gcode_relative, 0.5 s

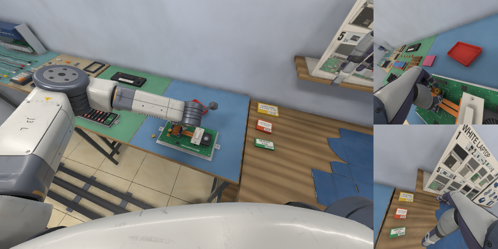R 410 -449 367, 0 0 -100, 62 -79 0, 96, tips 15 -12 123, 21 106 124, 4 106 125, -13 107 122, -28 104 102. L 497 -18 60, 1 0 -100, -93 -38 -1, 10, tips 14 -29 124, 15 -65 126, 6 -44 74, -10 -40 66, -21 -39 59. Base. Head -5 54. Camera 122 -6 577, 59 -5 -81, -9 -100 0

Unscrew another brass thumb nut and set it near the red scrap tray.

T2 G91 G1 X-1.4 Y-0.3 Z-0.3 A0.5 B0.5 C-60.3 S10.0
